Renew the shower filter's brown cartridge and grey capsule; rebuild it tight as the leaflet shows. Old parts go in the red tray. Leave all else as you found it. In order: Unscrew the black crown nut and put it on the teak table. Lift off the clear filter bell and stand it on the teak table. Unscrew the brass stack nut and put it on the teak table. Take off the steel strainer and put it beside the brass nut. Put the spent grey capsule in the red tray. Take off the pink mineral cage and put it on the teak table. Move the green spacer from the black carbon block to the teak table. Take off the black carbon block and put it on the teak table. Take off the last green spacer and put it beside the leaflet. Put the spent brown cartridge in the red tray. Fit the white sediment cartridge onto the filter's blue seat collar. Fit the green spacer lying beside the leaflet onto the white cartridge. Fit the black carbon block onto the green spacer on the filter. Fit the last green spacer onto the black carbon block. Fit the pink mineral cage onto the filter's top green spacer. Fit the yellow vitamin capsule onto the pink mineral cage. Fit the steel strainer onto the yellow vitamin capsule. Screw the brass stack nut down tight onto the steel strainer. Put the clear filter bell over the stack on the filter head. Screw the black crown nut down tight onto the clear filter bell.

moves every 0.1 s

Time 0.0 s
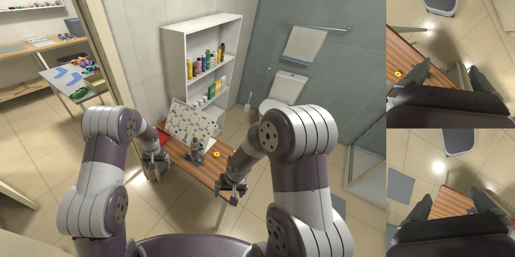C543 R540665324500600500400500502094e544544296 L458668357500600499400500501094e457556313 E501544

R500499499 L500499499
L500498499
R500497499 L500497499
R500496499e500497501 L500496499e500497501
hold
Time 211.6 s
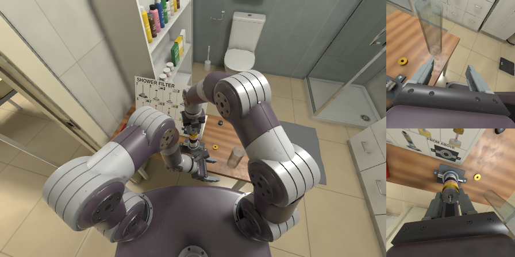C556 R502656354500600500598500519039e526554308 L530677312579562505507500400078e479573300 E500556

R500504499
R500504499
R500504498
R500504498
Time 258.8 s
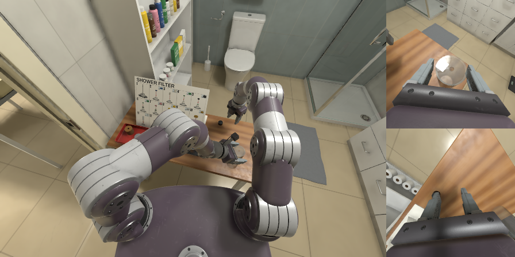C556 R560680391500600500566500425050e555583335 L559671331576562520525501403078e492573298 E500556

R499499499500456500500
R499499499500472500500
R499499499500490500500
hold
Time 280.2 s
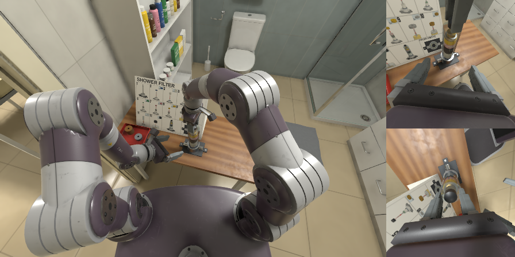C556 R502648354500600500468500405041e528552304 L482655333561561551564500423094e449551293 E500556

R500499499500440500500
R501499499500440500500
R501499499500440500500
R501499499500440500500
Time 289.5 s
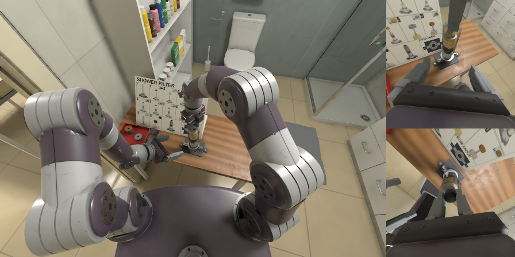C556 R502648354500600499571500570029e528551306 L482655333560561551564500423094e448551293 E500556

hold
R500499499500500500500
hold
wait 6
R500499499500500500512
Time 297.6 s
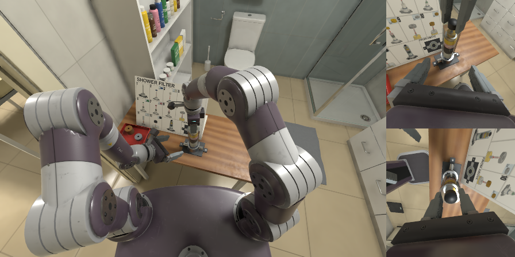C556 R502649354500600500483500599041e528550305 L482655333561561551564500423094e449551293 E500556

R501499499500440500500
R500499499500440500500
R500499500499441500500
R500500499499440499500
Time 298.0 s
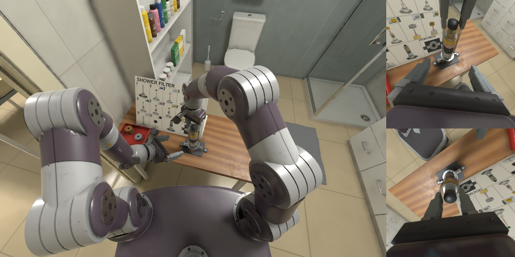C556 R502648354500600500412500548041e528550306 L482655333561561551564500423094e449551293 E500556

R501500499500440500500
R501499499500440500500
R501499499500440500500
R500499499500440500500
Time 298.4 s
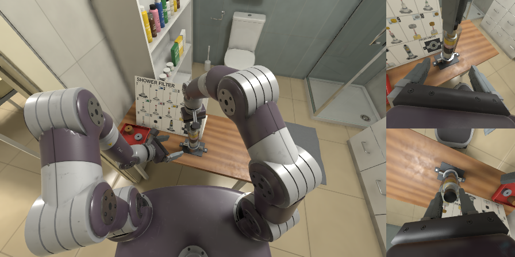C556 R502648354500600500408500461041e528550306 L482655333561561551564500423094e449551293 E500556

R500499499500440499500
R501499499500440499500
R501500499500441500500
R501500499500440500500
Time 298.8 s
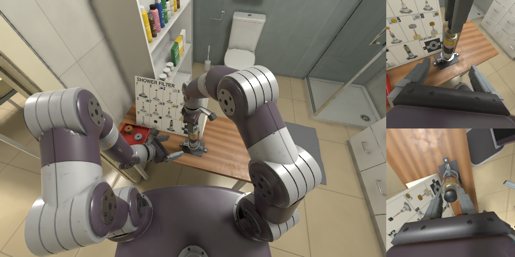C556 R502648354500600500462500408041e528550306 L482655333561561551564500423094e449551293 E500556

R501499499500440500500
R500499499500440500500
R500499499500440500500
R500499498500440500460
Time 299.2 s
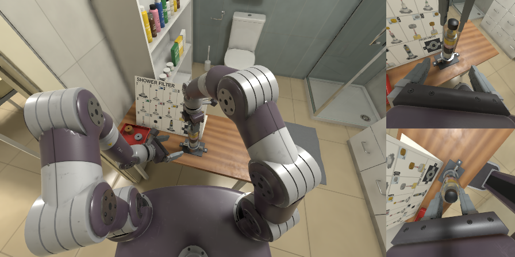C556 R502649354500600500548500412041e528550306 L482655333561561551564500423094e449551293 E500556

R501499499500458500500
R500499500501482500500
hold
R500499500500501500500
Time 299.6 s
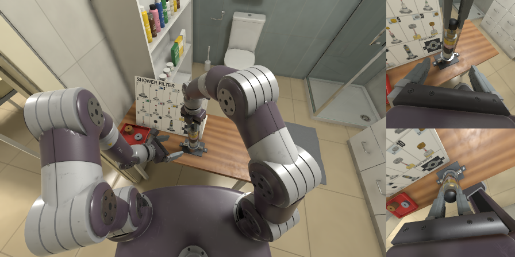C556 R502649354500600500584500446029e528550306 L482655333561561551564500423094e449551293 E500556

R500499500500518500500
R500499500501542500500
R500499500501557500500
R500499500501561500500
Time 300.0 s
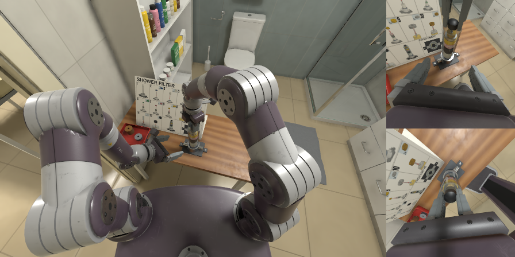C556 R502649354500600500547500412029e528550306 L482655333561561551564500423094e449551293 E500556

R500499500501560501500
R500499500501560501500
R500499499501560500500
R500499499501560500500
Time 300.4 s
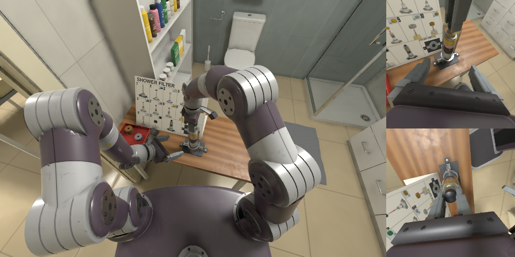C556 R502649354500600499470499405029e528551306 L482655333561561551564500423094e449551293 E500556

R500499499501560500500
R500499499501560500500
R500499499501560500500
R500499499501560500500
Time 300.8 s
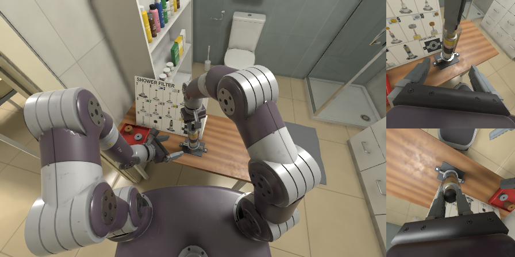C556 R502649354500600499407500463029e527550306 L482655333561561551564500423094e449551293 E500556

R500499499501560500500
R500499499501560500500
R499500499501560500500
R499500499501560500500
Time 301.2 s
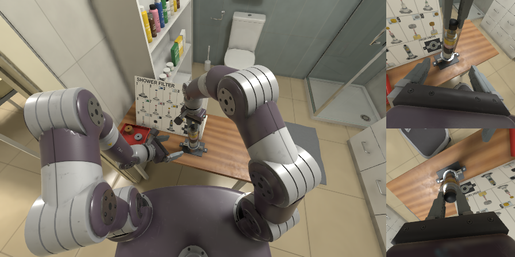C556 R502649354500600500419500559029e527550306 L482655333560561551564500423094e449551293 E500556

R499500499500560500500
R499500499500560500500
R499500499501560500500
R499500499501560500500
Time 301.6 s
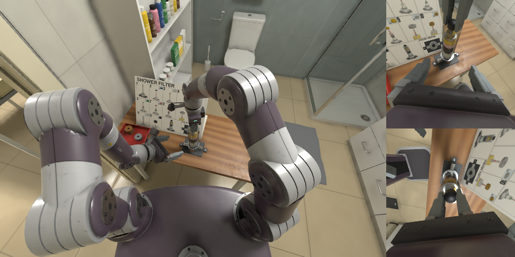C556 R502649354500600500485500599029e527550306 L482655333560561551564500423094e448551293 E500556

R499500499501561500500
R499500500501560501500
R499500500501542500500
R499500500501518500500
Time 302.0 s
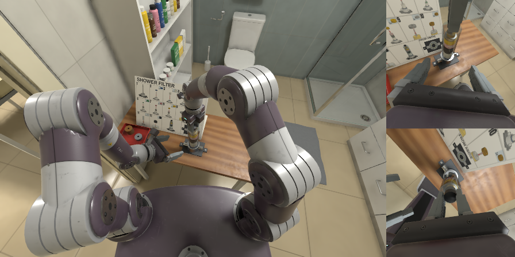C556 R502649354500600499569500573029e527551306 L482655333560561551564500423094e449551293 E500556

R499500500501504500500
hold
R500499499500500500500
hold
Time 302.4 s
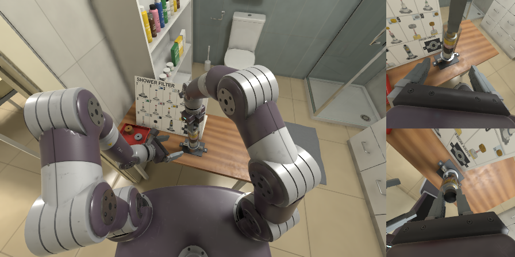C556 R502649354500600499572501570029e528550306 L482655333561561551564500423094e449551293 E500556

hold
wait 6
R500499499500500500512
hold
hold
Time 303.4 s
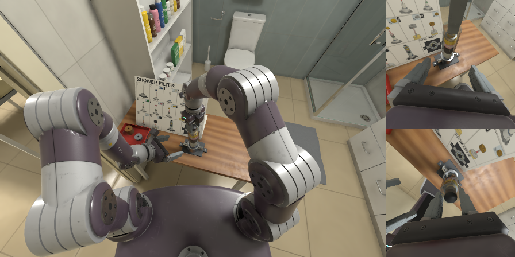C556 R502649354500600499572501570041e528550306 L482655333561561551564500423094e449551293 E500556

hold
R501499499501491500500
R500500499501469500500
R500500500500451500500
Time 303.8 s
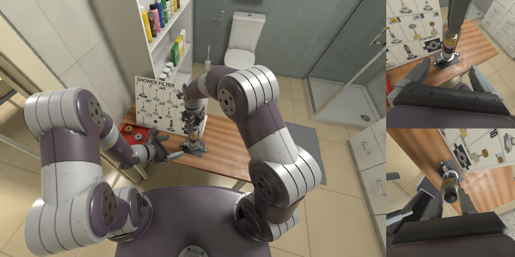C556 R502649354500600500563500577041e528550306 L482655333561561551564500423094e449551293 E500556

R500499500500444500500
R500499499500443500500
R500499499500443500500
R501499499500443500500
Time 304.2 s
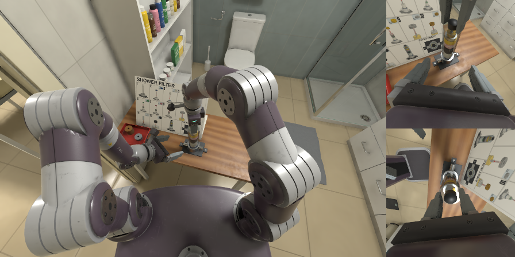C556 R502649354500600500475500597041e527550306 L482655333561561551564500423094e449551293 E500556

R501499499500443500500
R501500499500452500460
R501500499500474500500
R500499500500492500500
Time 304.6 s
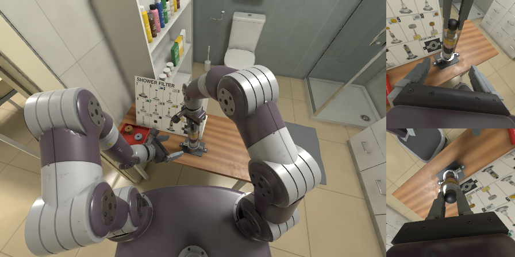C556 R502649354500600500422500562029e528550306 L482655333561561551564500423094e449551293 E500556

hold
R500499500500504500500
R500499500500514500500
R500499500500523500500
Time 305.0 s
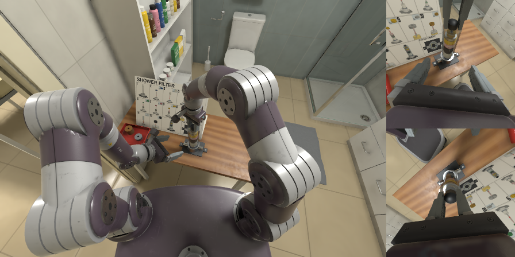C556 R502649354500600500426500568029e528550306 L482655333561561551564500423094e449551293 E500556

R500499500500526500500
R500499500500526500500
R500499500500527500500
R500499500500523500500
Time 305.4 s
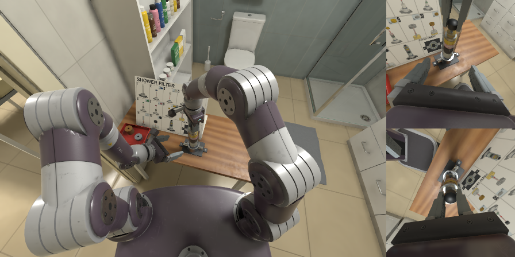C556 R502649354500600500456500590029e528550306 L482655333561561551564500423094e449551293 E500556

R500499500500514500500
hold
hold
R500499500500501500515
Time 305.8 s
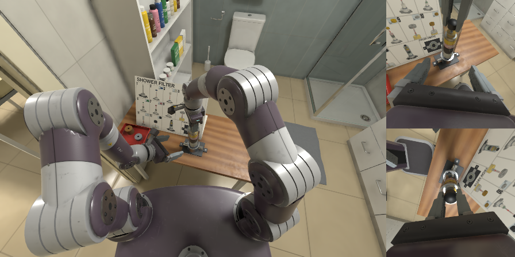C556 R502649354500600500467500594029e527550306 L482655333561561551564500423094e449551293 E500556

hold
hold
hold
hold
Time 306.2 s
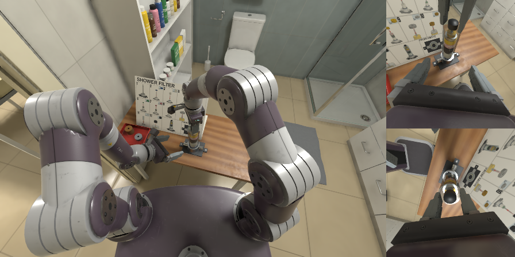C556 R502649354500600500467500594044e528551306 L482656333561561551564500423094e449551293 E500556

R501494498
R501488499500500500540
R507481500500502500540
R516475502500505500540
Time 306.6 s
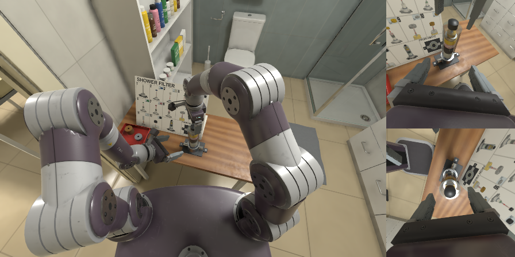C556 R504643355500600500469500595089e529548304 L482656333561561551564500423094e449551293 E500556

R530478505500509500514
R543488507500512500500
R550494509500514500500
R551495509500514499500
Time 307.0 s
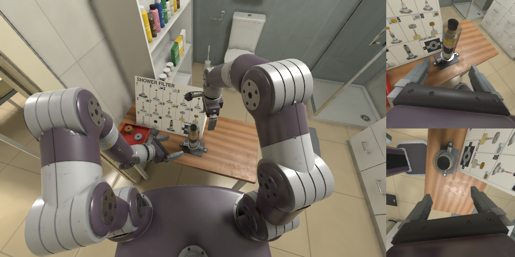C556 R522638358499600500487500599094e537545303 L482655333561561551564500423094e449551293 E500556

R548495508500514499500
R543495507500512499500
R533496505500509499500
R521498503500506499500
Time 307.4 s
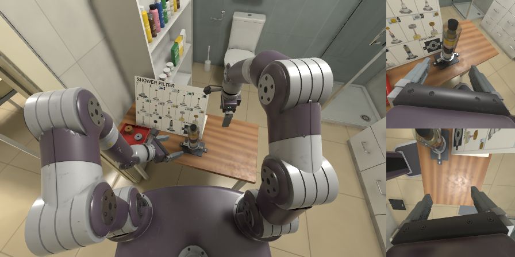C556 R538636361499600500503500600094e545544303 L482655333561561551564500423094e448551293 E500556

R511499501
R504499500
hold
hold
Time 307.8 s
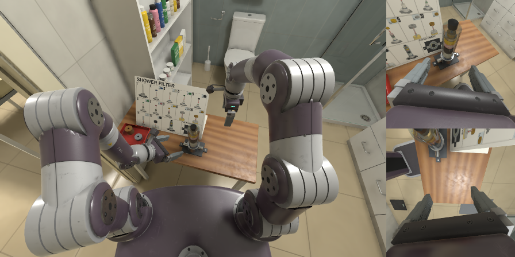C556 R539636362500600500504500600094e546544304 L482655333561561551564500423094e449551293 E500556

hold
hold
hold
hold
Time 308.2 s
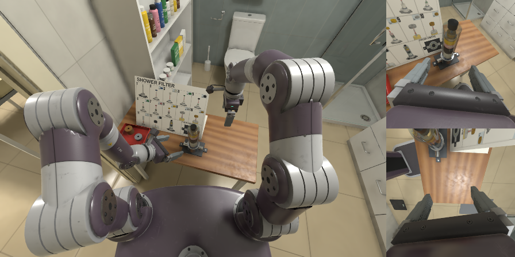C556 R539636362500600500504500600094e546544304 L482655333561561551564500423094e449551293 E500556

hold
hold
hold
hold
